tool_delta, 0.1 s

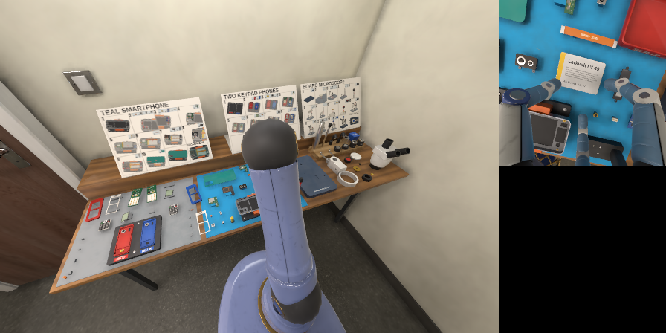R 80 608 533, -15 96 22, 99 13 8, 74, tips 0 -45 146, 39 22 146, -39 23 146. Base. Camera 648, 0 69 72, 100 0 0

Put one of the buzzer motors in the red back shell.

R498504513500500500500t500500501i500500500m500500500 B500500500
